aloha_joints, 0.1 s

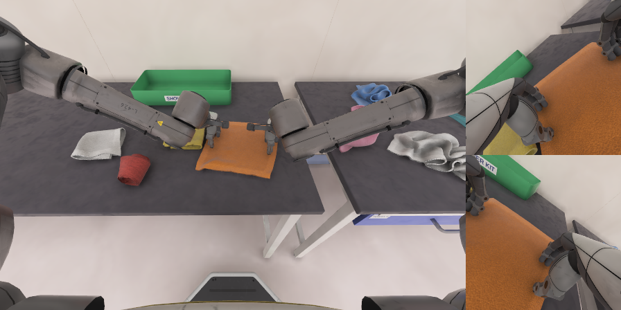R joints 90 56 -104 132 42 -76 117, 584 -132 22, 0 0 -100, 99 -16 0, 43, tips 14 21 134, 25 80 135, 6 81 135, -12 81 131. L joints 98 50 -113 123 40 -57 108, 616 72 21, 0 0 -100, -99 15 0, 43, tips 14 -21 134, 25 -81 136, 7 -80 135, -11 -81 131. Torso joints 587. Base. Head 0 49. Camera 134 0 482, 66 0 -75, 0 -100 0
[1.715, 0.874, -1.970, 2.150, 0.698, -0.988, 1.883, 0.42, 0.014, -0.021, 0.134, 0.025, -0.081, 0.136, 0.007, -0.080, 0.135, -0.011, -0.081, 0.131, 1.563, 0.982, -1.812, 2.297, 0.726, -1.324, 2.039, 0.42, 0.014, 0.021, 0.134, 0.025, 0.080, 0.135, 0.006, 0.081, 0.135, -0.012, 0.081, 0.131, 0.587, 0.000, 0.000, 0.000, 0.001, 0.850]

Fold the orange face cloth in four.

[1.706, 0.870, -1.970, 2.146, 0.690, -0.989, 1.886, 0.42, 0.013, -0.021, 0.134, 0.025, -0.081, 0.136, 0.007, -0.081, 0.135, -0.011, -0.081, 0.131, 1.554, 0.979, -1.815, 2.294, 0.716, -1.323, 2.042, 0.42, 0.013, 0.021, 0.134, 0.025, 0.081, 0.136, 0.006, 0.081, 0.135, -0.012, 0.081, 0.131, 0.587, 0.000, 0.000, 0.000, 0.002, 0.849]
